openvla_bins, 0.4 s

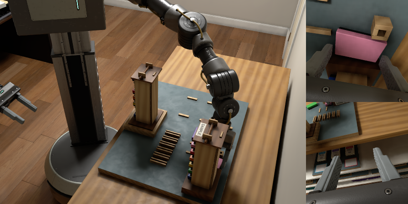R -429 41 1115, 82 58 5, -37 59 -71, 56. L 200 200 1139, -16 91 38, 88 31 -36, 82. Base. Camera 1756, 0 -77 -64

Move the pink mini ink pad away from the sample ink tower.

128 128 128 128 128 128 130 128 134 132 128 129 127 162 128 128 128
